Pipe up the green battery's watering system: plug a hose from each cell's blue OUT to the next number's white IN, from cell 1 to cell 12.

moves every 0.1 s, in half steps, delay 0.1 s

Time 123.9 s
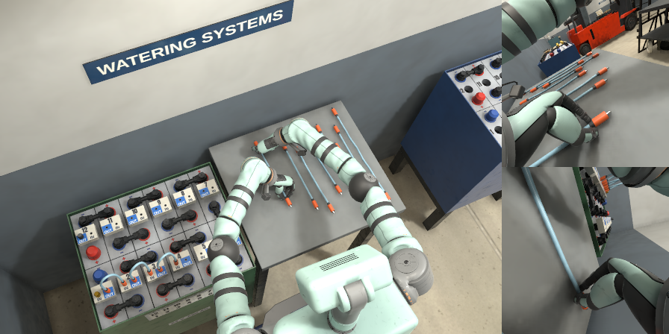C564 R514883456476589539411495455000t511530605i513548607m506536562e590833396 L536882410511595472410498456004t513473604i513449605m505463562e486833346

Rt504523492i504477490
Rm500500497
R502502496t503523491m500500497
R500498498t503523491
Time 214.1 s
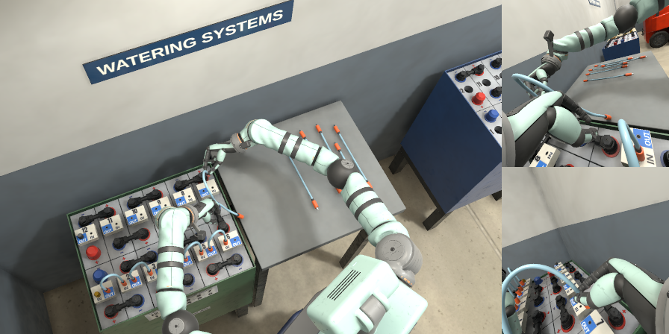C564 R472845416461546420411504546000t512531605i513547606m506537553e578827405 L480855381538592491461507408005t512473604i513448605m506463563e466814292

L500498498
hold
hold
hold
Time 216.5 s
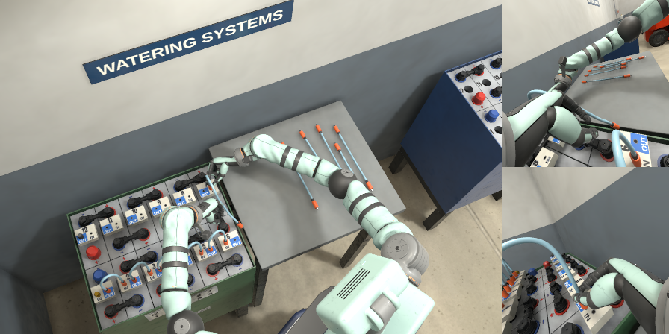C564 R473863413458545421413504549000t512531605i513547606m506537553e577837401 L482854380537593491461507408005t512473604i513449604m506463563e466814291

R507496507
R507496507
R506496503
R504496502
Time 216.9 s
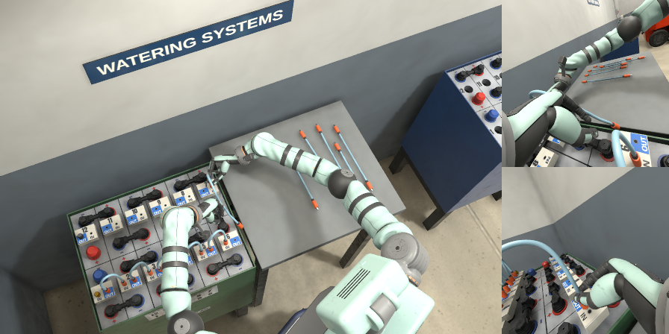C564 R474863415458545421413504549000t512531605i513547606m506537553e576837401 L482854380537593491461507408005t512473604i513448605m506463563e466814291

hold
hold
hold
R504500496
R504504496
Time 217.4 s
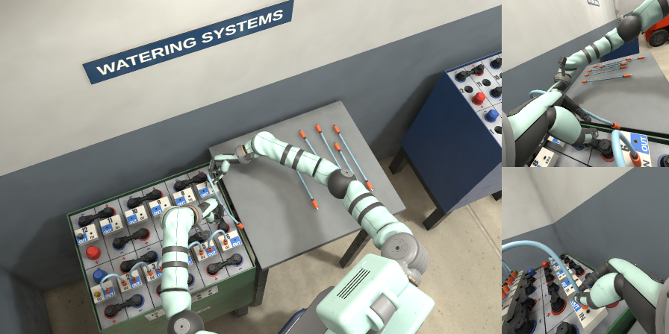C564 R474863416458545421413504549000t512531605i513547606m506537553e576837401 L482854380537593491461507408005t512473604i513448605m506463563e466814291

R504506496
R502506496
R500506496
R500504496 Li500501500
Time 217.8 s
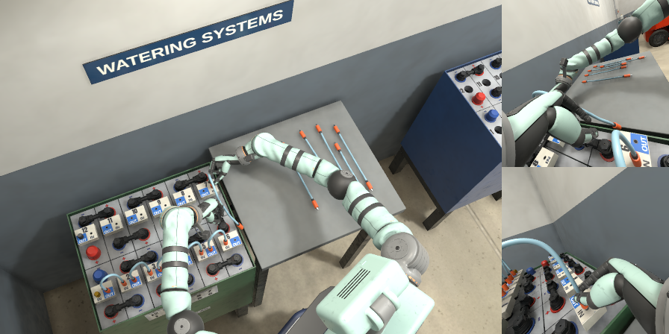C564 R475865415458545421413504549000t512531605i513547606m506537553e576838400 L482854380537593491461507408005t512473604i513448605m506463563e466814291

R500506496t504530485i506471484
R500508496t505534482i507468480
R500506498502500500500t506537478i508464476 L500498498
Rt507541474i509461472
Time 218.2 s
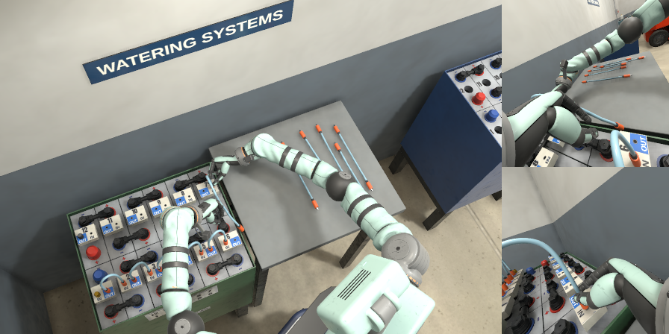C564 R474865415458545421413503549000t512531605i514546606m506537553e574838399 L482854380537593491461507408004t512473604i513449605m506463563e466815291

Rt508544470i510459467
Rt508545468i511457465 Li500499500
hold
Ri511457464
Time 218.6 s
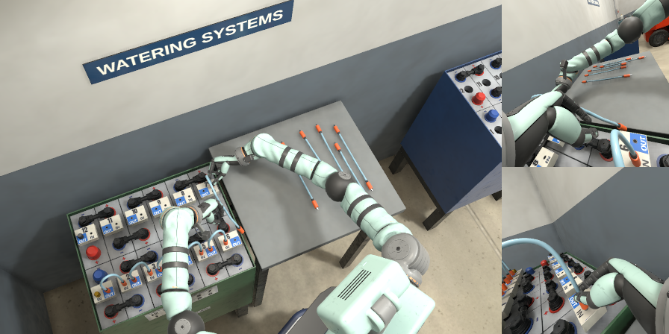C564 R474866416458545421413503549000t512532605i514547606m506537553e574838399 L482854380537593491461507408005t512473604i513449605m506463563e466815291

hold
R504506496
R504510496
R506512495
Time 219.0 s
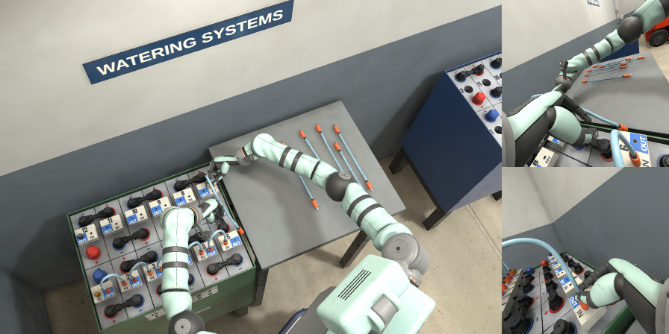C564 R474866415458545421413503549000t512532605i514547606m506538553e574838399 L482854380537593491461507408005t512473604i513448605m506463563e466815291

R506514495
R506514497
hold
hold
